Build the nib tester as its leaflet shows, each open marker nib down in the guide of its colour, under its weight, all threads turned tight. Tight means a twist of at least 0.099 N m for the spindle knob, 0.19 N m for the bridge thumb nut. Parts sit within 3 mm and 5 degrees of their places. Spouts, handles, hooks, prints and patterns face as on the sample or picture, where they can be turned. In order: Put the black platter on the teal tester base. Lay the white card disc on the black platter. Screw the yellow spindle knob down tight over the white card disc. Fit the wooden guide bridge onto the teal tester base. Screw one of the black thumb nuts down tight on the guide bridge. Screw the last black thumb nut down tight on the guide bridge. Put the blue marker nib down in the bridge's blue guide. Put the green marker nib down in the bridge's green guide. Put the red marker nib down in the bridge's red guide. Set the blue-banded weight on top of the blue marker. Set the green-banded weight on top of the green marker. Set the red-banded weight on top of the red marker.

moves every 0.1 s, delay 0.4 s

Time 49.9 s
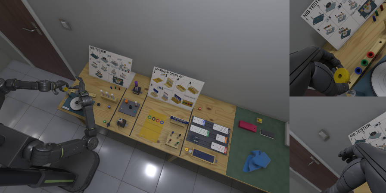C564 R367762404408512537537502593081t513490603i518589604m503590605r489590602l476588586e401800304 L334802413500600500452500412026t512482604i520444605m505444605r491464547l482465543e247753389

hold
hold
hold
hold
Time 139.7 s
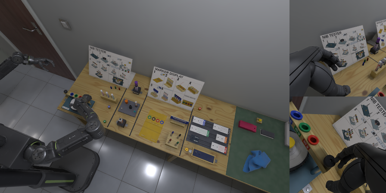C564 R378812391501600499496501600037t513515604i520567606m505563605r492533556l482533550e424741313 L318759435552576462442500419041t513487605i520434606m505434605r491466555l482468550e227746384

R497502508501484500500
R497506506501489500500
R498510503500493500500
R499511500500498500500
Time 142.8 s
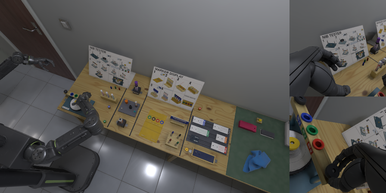C564 R376816397501600500483500599021t511522604i520558605m505553605r492533551l483533546e420741318 L318759435552576462442500419041t513487605i520434606m505434605r491466555l482468550e227746384

R499500498500515500500i498483494
R499499498500512500500t511534484l500501499
R499499499500509500500i497483494m502487493r500501499
R499499499500507500500
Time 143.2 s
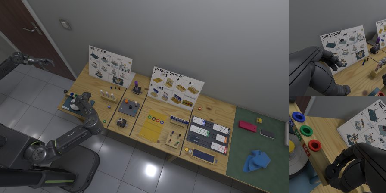C564 R376816397501600500499500600020t508523604i520556605m506553605r492533549l482534544e420743319 L318759435552576462442500419041t513487605i520434606m505434605r491466555l482468550e227746384

R499499499500506500500t513533484i497482493
R498499499500506500500
R497499499500506500500t513533484r499501499
R497499499500506500500
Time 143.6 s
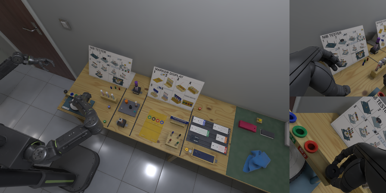C564 R376816397501600500511500599017t507524603i521557605m503550604r492534548l482535543e419744319 L318759435552577462442500419041t513487605i520434606m505434605r491466555l482468550e227746384

R497499499500506500500
R499499499500499500500t514533484i496482493r500501500
hold
Rt515533483
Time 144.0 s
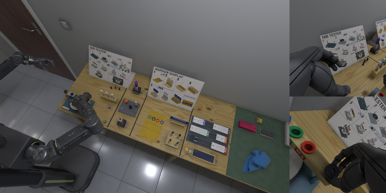C564 R377816397501600500518500598017t508524603i522556605m504551604r491535547l482535543e419745320 L319759435552577462442500419041t513487605i520434606m505434605r491466555l482468550e227746384

hold
Rt515533483i495480492
R497499500500502500500
R495499500500508500500
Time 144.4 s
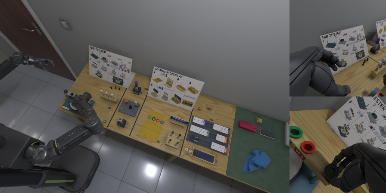C564 R377816396501600500517500599017t508524603i522556605m504551604r492536547l482535543e419745320 L318759435552577462442500419041t513487605i520434606m505434605r491466555l482468550e227746384

R493500499500515501500
R492500499500518501500
R493500500500517501500t515534483i498480493m500488494
R493500500500514500500
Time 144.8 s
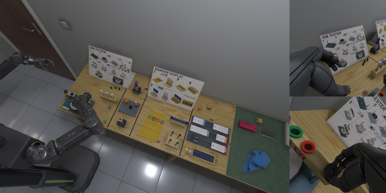C564 R377816396501600500519500598017t510524604i519557605m504550604r492536547l482535543e419745320 L319759435552577462442500419041t513487605i520434606m505434605r491466555l482468550e227746384

R494500500500511500500
R494500500t518534482i497480492
R495500501499504501500
hold
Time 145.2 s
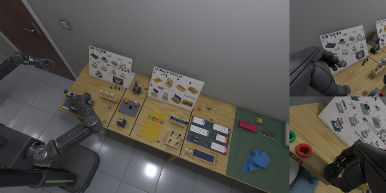C564 R376816396500600500537499593017t508524603i520557605m504551604r492536547l482535543e417747323 L319759435552577462442500419041t513487605i520434606m505434605r491466555l482468550e227746384

hold
hold
R498499500500500500500
hold
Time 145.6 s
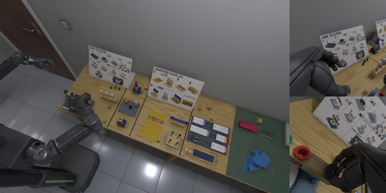C564 R376816396500600500543500590018t509524604i521557605m504552605r492536547l482535543e416747324 L319759435552577463442500419041t513487605i520434606m505434605r491466555l482468550e227746384

hold
Ri496479491m500486493
Rt513527489i497484494m500489495
R496500500500501500500t505510498i498494499m501496499
R495500501500502500500t500499500i500501500m501501500
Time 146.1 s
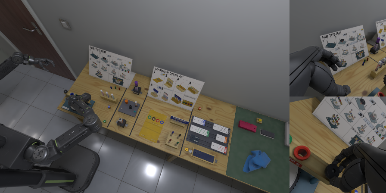C564 R376816396500600500543500590018t509524604i521557605m504552605r492536547l482535543e417747323 L318759435552577463442500419041t513487605i520434606m505434605r491466555l482468550e227746384

R494500500500503500500t501499500m500502500
R495500500t502498500i500502500m500502500
Rt503498500i500503500m500502500
Rt503494500i500506500m501506500r500499501l500500501
Rt505492500i500507500m501509500r500499504l501498502
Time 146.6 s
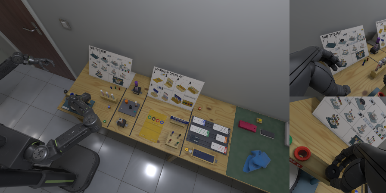C564 R376816396500600500544500590022t506522604i521558605m504554605r492536547l482535543e416747324 L318759435552577462442500419041t513487605i520434606m505434605r491466555l482468550e227746384

Rt504494500i499504500m501510499r500499503l500498504
Rt503498501i499500500m502506500r500499506l500499503
Rm501501500r500499504l500500502
Rt500506500i500495500m501496500r500499505l500500504
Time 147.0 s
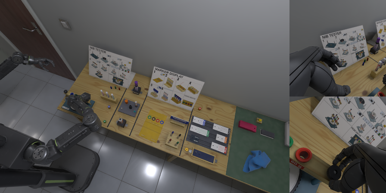C564 R375817397500600500545500589033t510516604i521563605m504560605r492535548l482534544e415747325 L318759435552576462442500419041t513487605i520434606m505434605r491466555l482468550e227746384

Rt500506500
Ri500496500m500495500
Rt500504500i500496500m500496500
Rt500504500i500496500m500496500
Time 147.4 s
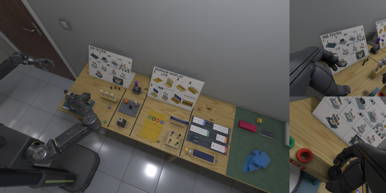C564 R375817397500600500545500589036t513515605i520563605m505564605r492534554l482533547e415747325 L318759435552576462442500419041t513487605i520434606m505434605r491466555l482468550e227746384

Ri500496500m500496500
Rt500499500m500501500
Rt501513496i499494498m500495498r500500499l501500499
Rt503526490i498488496m499488495r500500497l501500498
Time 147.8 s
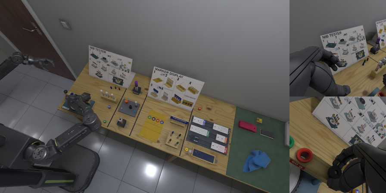C564 R375817397500600500545500589026t513520605i520558605m505559605r492534556l482533550e416747325 L318759435552576462442500419041t513487605i520434606m505434605r491466555l482468550e227746384

Rt504535484i497483494m499483493
R500499499500501500500l501500498
R501499499500502500500i498482494m500483493r500500498l500500498
R501499499500505500500r500500498
R501499499500507500500t504533485r500500498l500500498
R500499499500510500500i497483494r500500498e494500507
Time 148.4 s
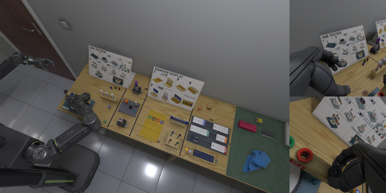C564 R375817397500600500545500589022t513523604i519556605m505558604r492533553l483533548e415748325 L318759435552576462442500419041t513487605i520434606m505434605r491466555l482468550e227746384

R500499499500513500500e492492510
R500499499500515500500i496484494m498483493r500500498l500501498e488487514
R501499498500517500500e487486515
R501499498500517500500e485486515 Le502498501
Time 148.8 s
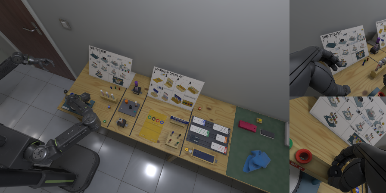C564 R375817397500600500552500586021t512523604i521555605m507558604r492533551l482533546e415748326 L318759435552576462442500419041t513487605i520434606m505434605r491466555l482468550e227746384

R501499498500518500500t509533484r500501498l500501499e483486516
R501499498500516500500e484486514
R501499498500496500500e504506497
R501499498500490500500e509510492
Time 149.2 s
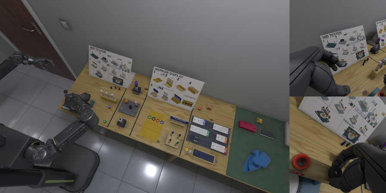C564 R374817397500600500566500575021t508523604i520555605m506559605r492533549l482534544e411744330 L318759435552576462442500419041t513487605i520434606m505434605r491466555l482468550e227746384

Rt514533485m499481492r499501499
hold
hold
R502499497500505500500e496496503
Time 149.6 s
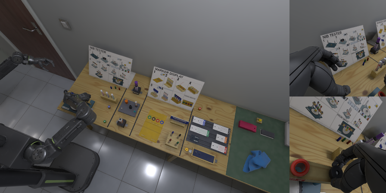C564 R374817397500600500569500573021t508523603i520555605m506559605r492534548l482535543e410743331 L318759435553576462442500419041t513487605i520434606m505434605r491466555l482468550e227746384

R503500497500509500500e492490507
R503500497500512500500
R503499497500512500500t512534484r500501500e491491508
R503499497500510500500e492493507
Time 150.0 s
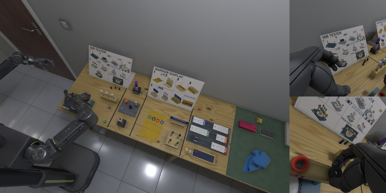C564 R374817397500600500567500574021t510523604i520555605m507559605r491535547l482535543e410743331 L318759435552576462442500419041t513487605i520434606m505434605r491466555l482468550e227746384

R503499497500508500500e492493507
R503500497500506500500t514534484i497484494m497481492
hold
hold
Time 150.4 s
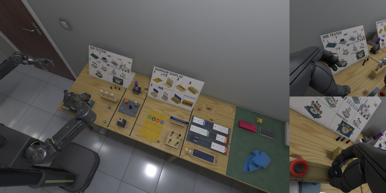C564 R375817397500600500576500566021t509523604i521555605m507558605r491535547l482535543e407740333 L318759435553576462442500419041t513487605i520434606m505434605r491466555l482468550e227746384

hold
R501499498500500500500
Rt514534483i496483494m499483493
hold
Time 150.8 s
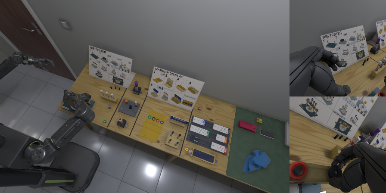C564 R375817397500600500578500562021t510523604i521555605m505558605r491536547l482535543e406739334 L318759435553576462442500419041t513487605i520434606m505434605r491466555l482468550e227746384

hold
R501499498500500500500
hold
hold
hold
